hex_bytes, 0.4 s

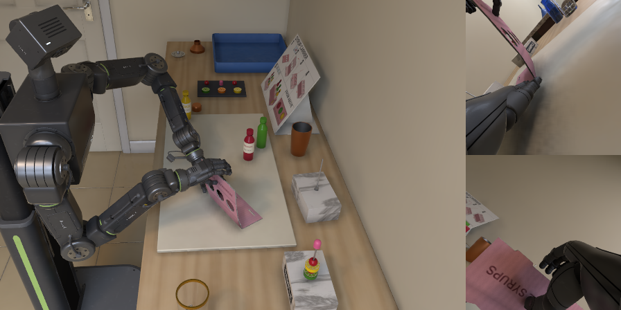R -9 827 962, 70 63 33, 57 -78 26, 45, tips 13 11 104, 18 69 105, 3 68 105, -10 69 102, -23 70 92. L -59 1028 1113, 17 98 -11, -61 19 77, 28, tips 46 -88 62, 23 -124 78, 4 -133 81, -15 -123 80, -33 -103 71. Base. Camera 1009, 2 61 79, 100 -3 0

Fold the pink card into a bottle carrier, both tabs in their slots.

8769BBA4A8317F98037AE7F58147F9800800800800800800800800800800800800800800800800800800D978008008007F882181D8068368277FB82481A800800800800800800
